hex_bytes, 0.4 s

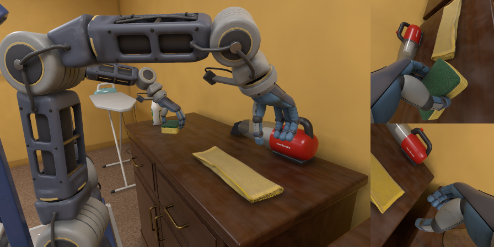R 164 156 411, 0 100 0, 89 0 46, 40, tips 13 13 105, 18 66 106, 3 66 105, -10 66 102. L -63 248 829, 0 100 0, -95 0 30, 50, tips 13 -9 104, 17 -71 105, 3 -72 105, -11 -68 102. Camera 348, -1 28 96, 100 5 0

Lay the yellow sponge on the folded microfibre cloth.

7FB80080180080080080A800800800800800800800800800800800800A7540F7EC7FF8004F28C37FD8138027FF7EC801800800800800800800
